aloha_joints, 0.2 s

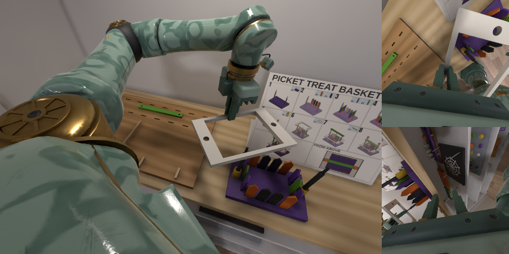R joints 26 60 -76 116 -74 2 36, 324 -107 804, 36 82 -44, -45 -26 -85, 34. L joints 96 61 -81 117 -127 123 -7, 414 282 1050, -5 0 -100, -34 -94 2, 9. Torso joints 334. Base. Head 54 47. Camera 115 64 1370, 40 55 -73, 81 -59 0
[1.684, 1.071, -1.407, 2.042, -2.213, 2.154, -0.114, 0.08, 0.452, 1.041, -1.326, 2.019, -1.299, 0.029, 0.622, 0.31, 0.334, 0.000, 0.000, 0.000, 0.938, 0.816]

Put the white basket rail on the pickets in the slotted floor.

[1.701, 0.923, -1.434, 1.948, -2.223, 2.126, -0.221, 0.00, 0.361, 0.982, -1.066, 2.025, -1.237, 0.264, 0.360, 0.31, 0.334, 0.000, 0.000, 0.000, 0.938, 0.816]
